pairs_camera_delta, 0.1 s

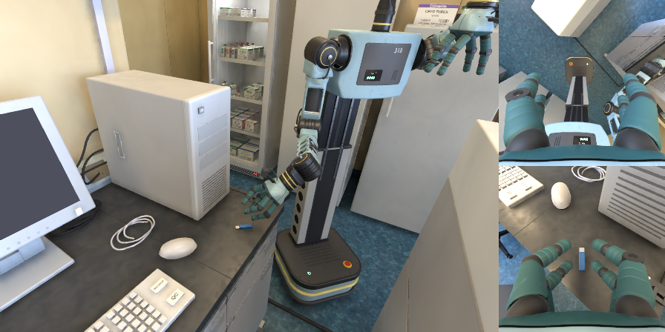R 3 136 834, -78 60 17, -20 -50 85, 28, tips 19 -22 131, 19 22 131, -19 22 131, -19 -22 131. L 534 -253 685, -4 86 50, -96 10 -26, 112, tips 19 66 131, 19 -66 131, -19 -66 131, -19 66 131. Camera 612, 5 -87 -50

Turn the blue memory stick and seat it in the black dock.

R: position x=-7 y=+18 z=+10 grip=+1 thumb thumb_x=+0 thumb_y=+1 thumb_z=+0 index index_x=+0 index_y=+0 index_z=+0 middle middle_x=+0 middle_y=+0 middle_z=+0 ring ring_x=+0 ring_y=+0 ring_z=+0 | L: position x=+0 y=+0 z=+0 rotation rx=-0.1 ry=+0.0 rz=+0.0
